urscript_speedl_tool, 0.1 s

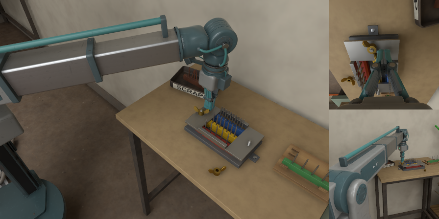R 125 541 560, 0 100 0, 71 0 70, 0. Base. Camera 609, -2 71 71, 100 2 0

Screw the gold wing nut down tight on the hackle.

speedl(in_tool([-0.007, -0.007, -0.112, 0.00, 0.00, 0.00]), a=5)
rq_move(255)
set_base([0.000, 0.000, 0.00])
